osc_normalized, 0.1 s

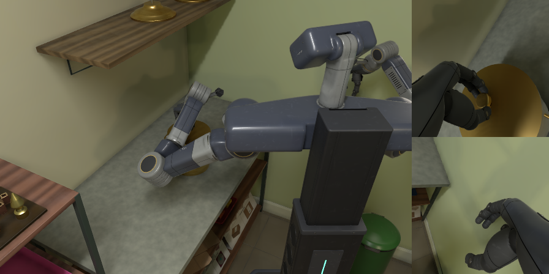R 545 -269 288, 0 0 -100, 97 25 0, 54, tips 15 12 125, 24 81 125, 6 81 125, -10 40 66, -21 39 59. L 420 394 202, 2 2 -100, -86 -51 -3, 20, tips 15 -30 124, 24 -65 125, 6 -65 125, -10 -43 56, -22 -42 51. Base. Camera -733 306 970, 81 1 -58, 1 -100 -1

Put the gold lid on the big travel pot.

[0.000, 0.000, 0.000, 0.000, 0.000, 0.000, -0.12, 0.000, 0.000, 0.000, 0.000, 0.000, 0.000, 0.000, 0.000, 0.000, 0.000, 0.000, 0.000, 0.000, 0.000, 0.000, 0.000, 0.000, 0.000, 0.000, 0.000, 0.000, 0.51, 0.000, 0.007, 0.000, -0.001, -0.010, 0.000, 0.000, -0.010, 0.001, 0.000, 0.000, 0.000, 0.000, 0.000, 0.000, 0.000, 0.000, 0.000]
